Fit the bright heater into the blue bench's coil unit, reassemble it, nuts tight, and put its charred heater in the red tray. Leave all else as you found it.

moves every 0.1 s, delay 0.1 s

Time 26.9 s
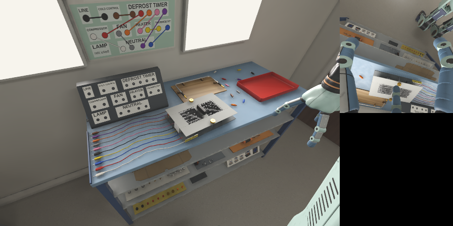C544 R617596335500600500404500471142t500418647i571541647m429541647e560514272

hold
B500499500
B501497500
B503494501
B504491502
B505488502
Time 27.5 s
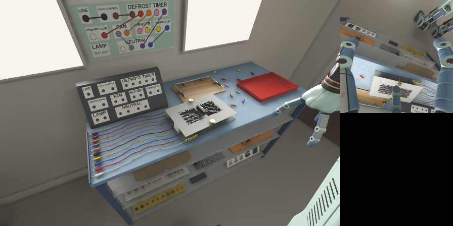C544 R617596335500600500404500471142t500418647i571541647m429541647e561514272

B506485502
B508482502
B509479503
B510477503
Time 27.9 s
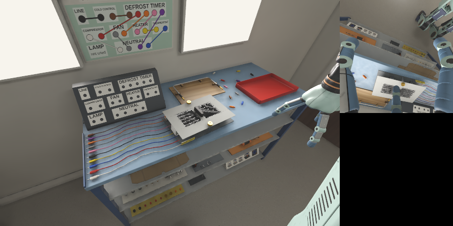C544 R617596335500600500404500471142t500418647i571541647m429541647e561513273

B511475504
B512472504
B512470504
B513468504
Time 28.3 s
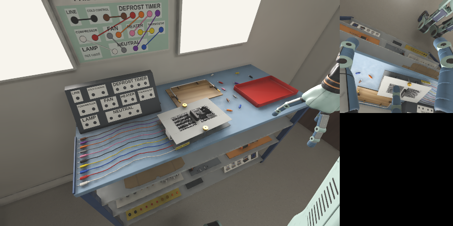C544 R617596335500600500404500471142t500418647i571541647m429541647e562514273

B514467505
B515465505
B516464505
B517462505
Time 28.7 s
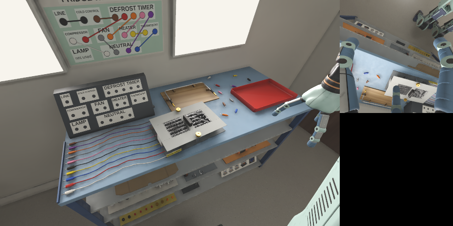C544 R617596335500600500404500471142t500418647i571541647m429541647e562513273

B516462506
B516461506
B517461506
B517460505
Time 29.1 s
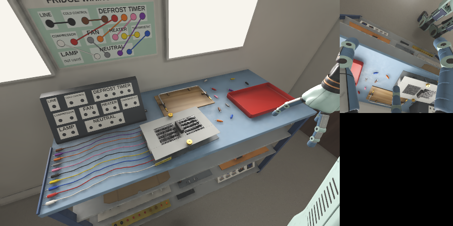C544 R617596335500600500404500471142t500418647i571541647m429541647e562514273

B517460505
B517460506
B517461506
B516462505
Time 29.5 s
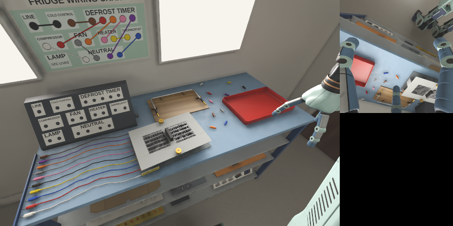C544 R617596335500600500404500471142t500418647i571541647m429541647e562514273

B516463505
B515464505
B515466505
B514468505
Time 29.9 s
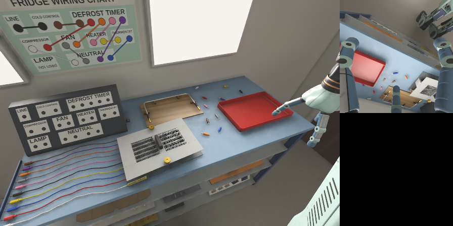C544 R617596334500600500404500471142t500418647i571541647m429541647e561514273

B513469505
B512471504
B511473503
B510476503
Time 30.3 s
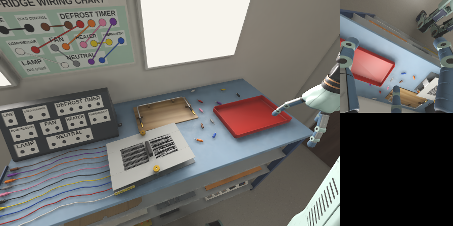C544 R617597335500600500404500471142t500418647i571541647m429541647e561514273

B510478503
B509480503
B507483503
B505487502
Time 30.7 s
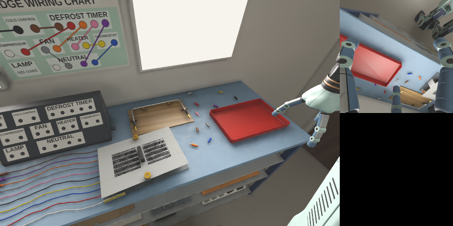C544 R617597334500600499404500471142t500418647i571541647m429541647e561514272

B504490501
B503492501
B502495501
hold
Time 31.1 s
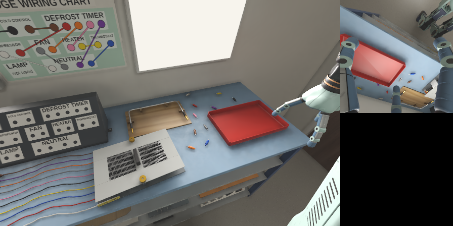C544 R617596335500600500404500471142t500418647i571541647m429541647e560514272

hold
hold
hold
hold
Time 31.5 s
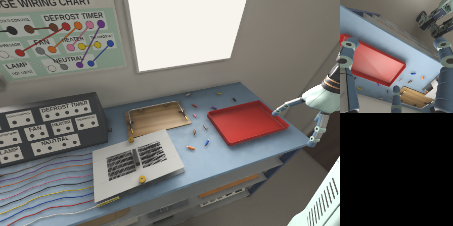C544 R617596335500600500404500471142t500418647i571541647m429541647e560514272

R485500497500509500500t500512500i490494500m510494500
R469500494500519500500
R457499491501526500500t500511499i491495499m509495499
R452499490500531500500t500507499i491495499m509495499
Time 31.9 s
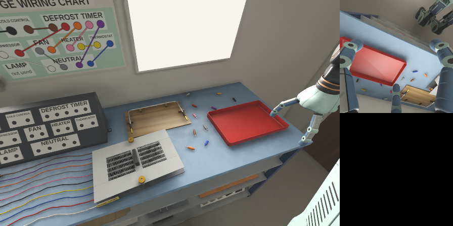C544 R608597333500600500401500490126t500429647i561535647m439535647e554511266

R449500490500532501500t500506500i490495500m510495500
R447500490500533501500t500505500i490494500m510494500
R446500489500534501500t500506500i489494500m511494500
R447500489500534501500t500507500i490494500m510494500
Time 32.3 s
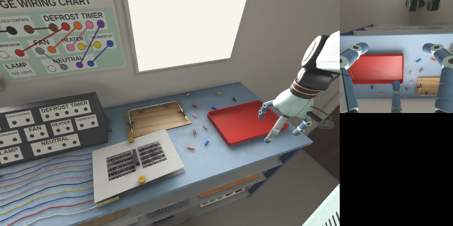C544 R586596329501600500407501537104t500437647i551529647m449529647e546509253

R447500490500534501500t500508500i490494500m510494500
R447499490500533501500t500508500i490494500m510494500
R447499490500533502500t500509500i490494500m510494500
R446500489500534502500t500509500i490494500m510494500
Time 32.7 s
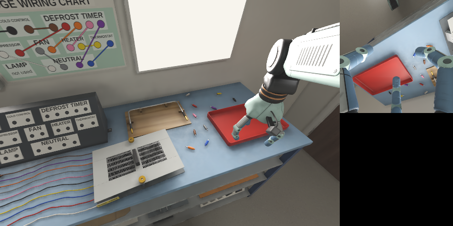C544 R563596325501600501437500577079t500446647i538522647m461522647e545508242

R447500489499533502500t500510500i490494500m510494500
R446500490499533502500t500512500i494497500m506497500
R446499490500534501500t500512500i495497500m505497500
R446500490500534501500t500512500i497498500m503498500
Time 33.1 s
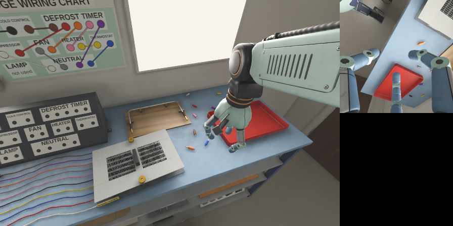C544 R540596321501600500482500598055t500460647i529517647m471517647e551508238

R447500489500534502500t500504499i493496498m507496498
R446500490499534502500t500518493i474485487m526485487
R446500490499534502500t500506499i493496498m507496498
R446500490500533501500t500516495i484491492m516491492
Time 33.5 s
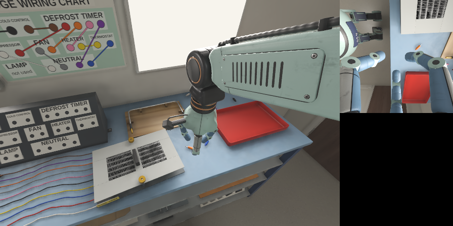C544 R517596317501600500532500595021t500475643i513508641m487508641e554508244

R446500490500533501500t500494504i514508507m486508507
R446500490499534502500
R445501490499535502500m485509506
R448506490500536501500
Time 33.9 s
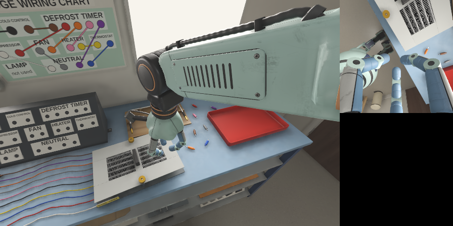C544 R494596313501600500573500568035t500473646i521512646m479512646e550509254

R457521492500539501500i503502500
R469536495500541501500
R483548498499540501500
R494553499500536501500
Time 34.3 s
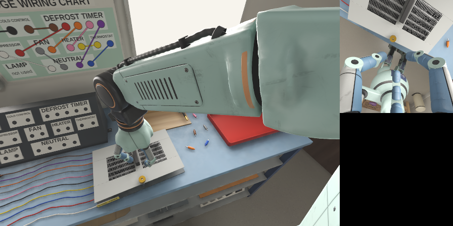C544 R478607310501600500599499517043t500471647i525515647m474515647e540511262

R500552500500533501500
R500548500500530501500
R500539500500525500500
R500529500500519500500
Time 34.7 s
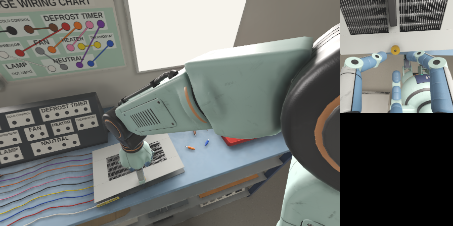C544 R477629310500600500595500470043t500471647i526515647m474515647e532514269

R500515500500510500500
R500505500
hold
hold
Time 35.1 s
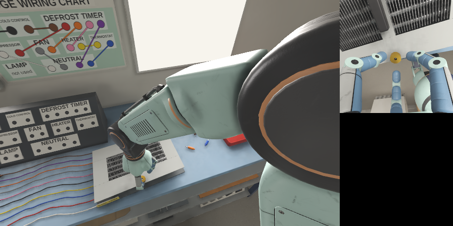C544 R477635310500600500591499458043t500471647i526515647m474515647e530515271

R500505499501499501500t500506500i496497500m505497500
R499511498
R499512498500499500500t500506500i496497500m505497500
R500510499t500506500i495498500m505497500
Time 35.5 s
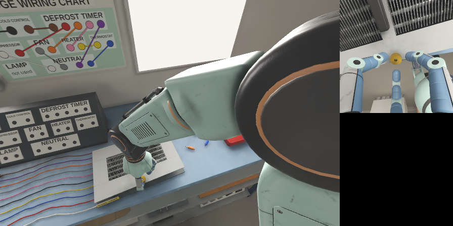C544 R477638309500600500591500459035t500476647i523513647m478513647e528516272

R500507500t500505500i495498500m505497500
Rt500506500i495498500m505497500
R500501500t500501500i495497500m505497500
Ri495497500m501499500
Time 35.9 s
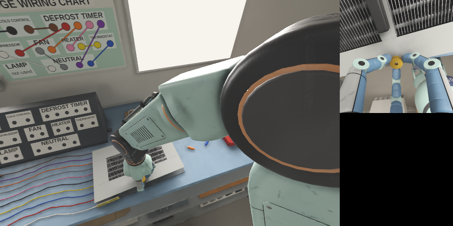C544 R477640309500600500591500459024t500481647i518511647m483510647e528517272

Ri495497500
Rt500505498i497498498m505497497
Rt500509497i493496496m510494496
Rt500510496i492495495m512494495
R500500500500498500500m511494495
R500500500500491500500
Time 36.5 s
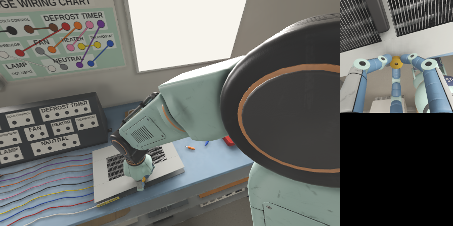C544 R477640309500600500591500459020t500482647i515509647m484509647e528517272

R500500500500482500500
R500500500500465500500
R501500500501449500500
R501500500501441500500
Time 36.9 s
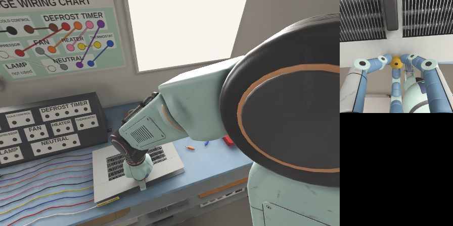C544 R477640309500600500600500497020t500482647i515509647m484509647e528517272

R500500500501440499500t500510496i490495495m512493494
R500500500500441499500t500511495i489494494m513493493
R501500500500440500500i488493494m514493493
R501500500500440500500
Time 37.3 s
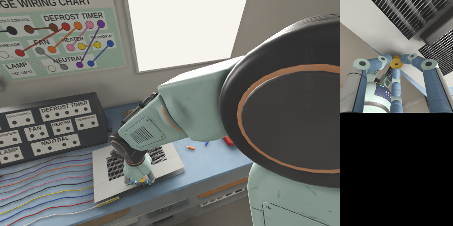C544 R477640309500600500565500576020t500482647i515509646m484509647e528517272

R501500500501440500500
R500500501501440500500
R500499501500441500500
R500500501500440499500
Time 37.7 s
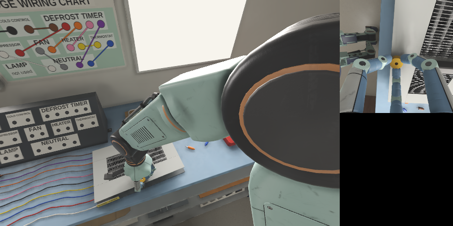C544 R477640309500600500483500599020t500482647i515509647m485509647e528517272

R500500501501440499500
R500499501501440500500
R500500501500440500500
R500500501500441500500
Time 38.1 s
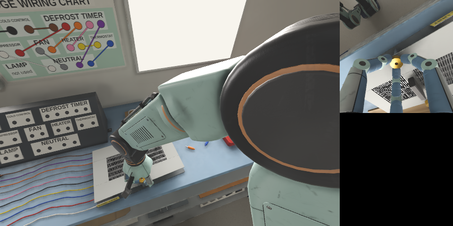C544 R477640309500600500413500549020t500482647i515509647m485509647e527517273

R500499501501440500500
R500500501501440500500
R500500500501440500500
R500499500500441500500
